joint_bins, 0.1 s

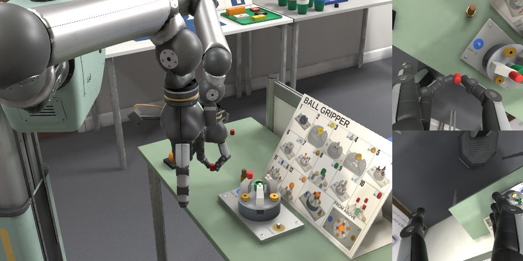R joints 151 62 -130 138 -82 29 69, 362 -303 396, 0 0 -100, 0 100 0, 126, tips 0 -75 145, 23 74 147, 0 74 147, -23 74 147. L joints 86 38 -112 121 -71 -14 -40, 393 166 129, -1 0 -100, 86 -51 -1, 10, tips 0 14 145, 23 -89 140, 0 -13 146, -23 -84 142. Torso joints 812. Base. Camera 440 -1092 897, -6 88 -46, 100 5 -4

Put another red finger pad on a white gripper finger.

128 128 128 128 128 128 128 255 128 128 128 128 128 128 128 128 128 128 128 128 136 116 128 114 129 140 126 0 128 128 128 128 128 128 128 128 128 128 130 129 127 128 128 128
